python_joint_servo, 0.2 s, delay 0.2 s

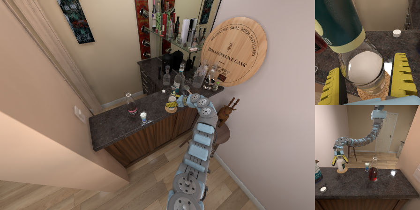R joints 36 20 13 12 70 -30 -69, 744 -409 1154, 78 34 -53, 40 -92 0, 92. Torso joints 491. Base. Head -29 49. Camera 288 -38 1759, 58 -32 -75, -48 -88 0
arm.servo_j([0.621, 0.341, 0.227, 0.205, 1.223, -0.519, -1.196])
arm.gripper.move(0.092)
torso.move(0.491)
base.move(0.000, 0.000, 0.000)
head.move(-0.505, 0.848)

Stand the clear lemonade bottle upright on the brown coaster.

arm.servo_j([0.627, 0.339, 0.231, 0.209, 1.231, -0.523, -1.187])
head.move(-0.506, 0.845)
